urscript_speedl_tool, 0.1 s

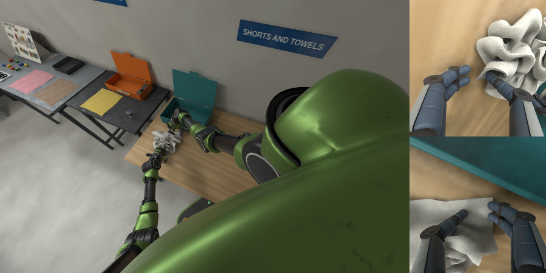R -216 913 552, 2 100 0, 100 -2 7, 35, tips 0 -27 145, 12 26 147, -12 25 147. L -280 905 366, 1 95 32, 6 -32 94, 27, tips 0 23 145, 12 -21 146, -12 -21 146. Base. Head -35 60. Camera 935, 0 87 50, 100 0 0

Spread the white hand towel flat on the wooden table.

speedl(in_tool([-0.002, 0.004, 0.004, 0.00, 0.00, 0.00]), a=5) # right
rq_move(184) # right
set_thumb([0.000, 0.000, 0.000]) # right
set_index([0.000, 0.000, 0.000]) # right
set_middle([0.000, 0.000, 0.000]) # right
speedl(in_tool([0.000, 0.004, 0.010, 0.00, 0.00, 0.00]), a=5) # left
rq_move(201) # left
set_thumb([0.000, 0.000, 0.000]) # left
set_index([0.000, 0.000, 0.000]) # left
set_middle([0.000, 0.000, 0.000]) # left
set_base([0.000, 0.000, 0.00])
set_head([0.00, 0.00])
